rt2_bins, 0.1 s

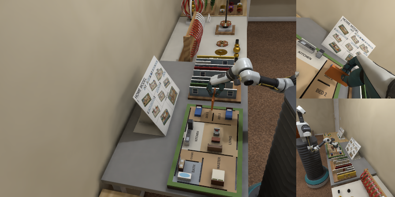R 402 -314 176, 14 -5 -99, 95 -29 15, 3, tips 15 39 124, 23 57 125, 7 57 125, -10 40 59, -21 40 53. Base. Camera 634 797 1078, 9 -78 -62, -99 -2 -12

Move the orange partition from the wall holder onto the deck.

0 128 130 118 128 128 129 255 128 128 128 128 128 128 128 128 128 128 128 128 128 128 128 128 128 128
